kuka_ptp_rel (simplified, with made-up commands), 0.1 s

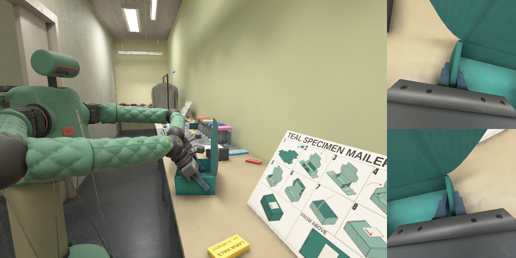R joints 90 49 -98 112 51 -62 67, 843 -181 36, 62 9 -78, 14 -99 0, 14. L joints 84 33 -93 112 45 -86 91, 802 41 29, 60 9 -79, 16 -99 1, 11. Torso joints 581. Base. Camera 918 -970 404, -15 97 -17, 99 15 -1

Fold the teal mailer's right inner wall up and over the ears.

R: PTP_REL {A1 -0.23, A2 -0.07, A3 -0.03, A4 -0.07, A5 -0.26, A6 0.09, A7 0.11}
R: GRIP(7.7)
L: GRIP(9.7)
